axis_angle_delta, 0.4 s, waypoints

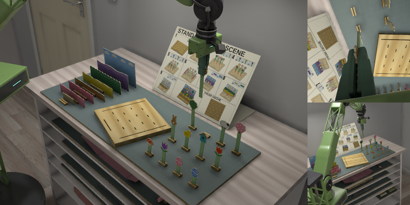R 969 135 252, 0 0 -100, -49 -87 0, 2. Base. Camera 1149 -917 806, -27 80 -53, 95 32 1

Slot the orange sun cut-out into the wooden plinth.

position: -13.7 3.3 -4.5; rotation: 0.03 0.01 -1.00 10.1; gripper: 0.0
base: 0.0 0.0 0.0
